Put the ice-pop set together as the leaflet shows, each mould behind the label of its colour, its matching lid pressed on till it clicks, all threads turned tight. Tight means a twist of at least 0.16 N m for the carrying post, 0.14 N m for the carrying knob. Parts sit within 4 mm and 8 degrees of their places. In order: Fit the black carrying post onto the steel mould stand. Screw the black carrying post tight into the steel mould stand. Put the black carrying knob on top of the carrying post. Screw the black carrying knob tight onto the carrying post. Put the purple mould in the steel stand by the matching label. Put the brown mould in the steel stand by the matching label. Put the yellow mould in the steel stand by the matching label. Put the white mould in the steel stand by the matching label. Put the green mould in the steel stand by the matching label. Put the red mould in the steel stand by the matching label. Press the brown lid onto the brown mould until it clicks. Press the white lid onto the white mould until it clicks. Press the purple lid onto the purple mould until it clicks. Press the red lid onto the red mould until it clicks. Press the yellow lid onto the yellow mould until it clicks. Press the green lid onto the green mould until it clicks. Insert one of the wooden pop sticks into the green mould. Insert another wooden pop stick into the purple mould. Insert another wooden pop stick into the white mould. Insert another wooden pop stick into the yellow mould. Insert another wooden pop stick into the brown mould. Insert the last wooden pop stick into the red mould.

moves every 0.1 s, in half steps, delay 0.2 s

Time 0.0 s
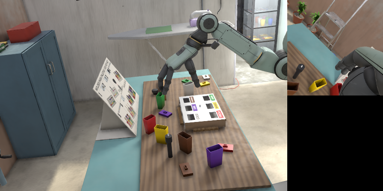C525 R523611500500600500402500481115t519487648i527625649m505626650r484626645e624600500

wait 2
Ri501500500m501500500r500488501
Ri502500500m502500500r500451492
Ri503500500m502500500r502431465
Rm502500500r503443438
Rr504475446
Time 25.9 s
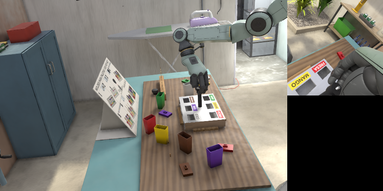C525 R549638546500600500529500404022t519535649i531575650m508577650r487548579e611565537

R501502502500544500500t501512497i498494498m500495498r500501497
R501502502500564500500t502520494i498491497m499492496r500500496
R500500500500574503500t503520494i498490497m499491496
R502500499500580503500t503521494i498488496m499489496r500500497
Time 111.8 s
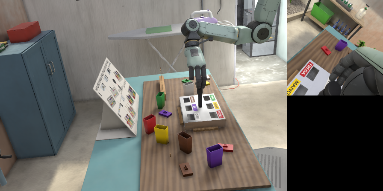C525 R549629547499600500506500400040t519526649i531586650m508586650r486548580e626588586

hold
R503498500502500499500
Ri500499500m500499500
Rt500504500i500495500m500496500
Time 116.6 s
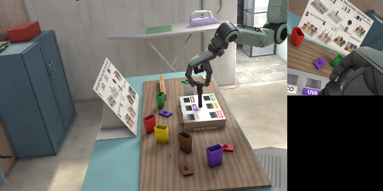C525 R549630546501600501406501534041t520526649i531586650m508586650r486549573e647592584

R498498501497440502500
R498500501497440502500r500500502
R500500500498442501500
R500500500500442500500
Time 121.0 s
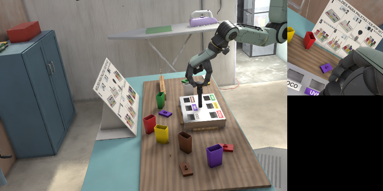C525 R549630546500600500404500527030t520532649i531580650m508581650r486551567e652592588

R498500501500580500500
R500500500502586499500
R500500500502568499500
R498500501502532499500
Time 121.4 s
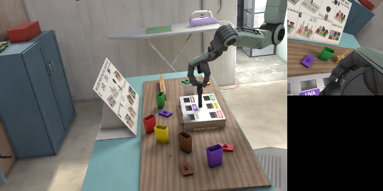C525 R549630546499600500435500576030t520532649i531580650m508581650r486552567e641591579

R501498502
hold
hold
Rt500507498i499495499m500497499
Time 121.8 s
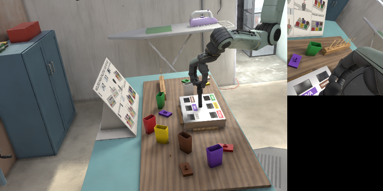C525 R549630546500600500454499589030t520532649i531580650m508581650r486552567e634589573

R501500502t499500500i500499500m500501500
Ri500501500
R501500502500498500500t500499500m500501500
R500500500500490500500i500501500m500501500
R500500500499476498500t500499500i500501500m500502500
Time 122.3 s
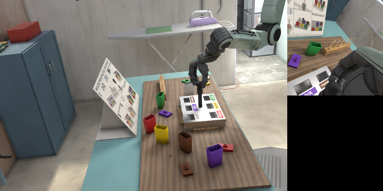C525 R549630546500600501453499588032t520530649i531581651m508582650r486552567e634589573

R500500500499450498500t500496500i500505500m500504500
R501500502500426500500m500503500
R501500502498418501500t500498500r500499503
R501500502498422501500r500497507
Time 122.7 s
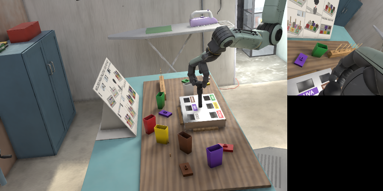C525 R549630546501600500436500577037t520528649i531584651m508584650r486552567e638590576

R501500502498426501500i500499500r500497508
R500500500498432501500i500499499r500498507
R500500500498438501500r500500505
R500498500498440501500r500500504
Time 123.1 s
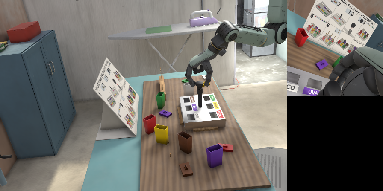C525 R549630546501600501404501528041t520526649i531587651m508586650r486549573e650592586

R500498500498440501500
R498500501498442501500
R498500501498442501500
R498500501497442500500
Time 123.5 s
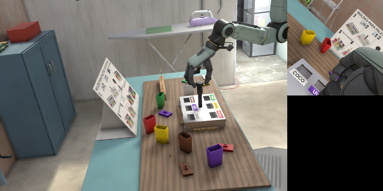C525 R550630546501600501402501481041t520526649i531586650m508586650r486548579e654592589

R498500501499442498500
R500500500499440498500
R500500500499438498500
R498500501500434500500
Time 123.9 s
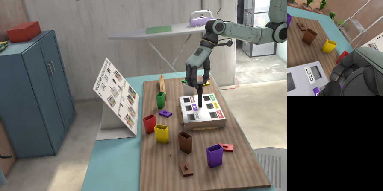C525 R549630546500600501419501441041t520526649i531586650m508586650r486548579e652592589

R498500501500430500500
R498500501499422498500
R498500501500416497500
R497500500500412497500
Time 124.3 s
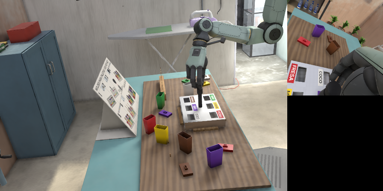C525 R549630546499600501458500409041t520526649i531586650m508586650r486548579e641591588

R499500498500408497500
R500498500500430497500
R500498500500468497500
hold
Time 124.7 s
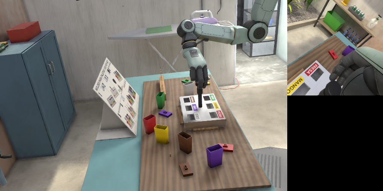C525 R549630547499600500523500403041t520526649i531586650m508586650r486548579e621587586

R501498502502500499500
Rt499501500i500501500m500499500
Rt499504500i500497500m500496500
R499502498t500505500i500496500m500495500
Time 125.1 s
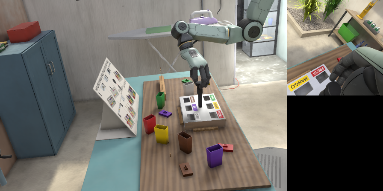C525 R549630547500600500537500407041t520526649i531586650m508586650r486548579e617585585

Rt500505500m500495500
Rt500505500i500496500m500500499
R501500502500506500500t500500499i500496501m500501500
R501502502500516500500t500501499i500499500m500499499
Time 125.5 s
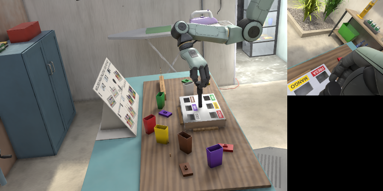C525 R549630546500600500537500407033t519530649i531582650m508582650r486548579e617585584

R500502500500540500500t501507498i499499499m500495499r500500499
R500502500501572502500t501513498i499497498m499493498r500500497
R503500500501588502500t501513498i499495499r500500496
R503500500498588501500t501513497i499494499m500493498r500500496
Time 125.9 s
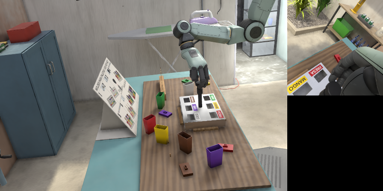C525 R549630546501600500522500402032t519531648i531581650m508582650r486548579e621586585

R502500499498582501500t501514497i499493499m500491498r500500497
R502500499501576502500i499493498r500500497
R500500500501570502500r500501497
R500500500501566502500r500501497
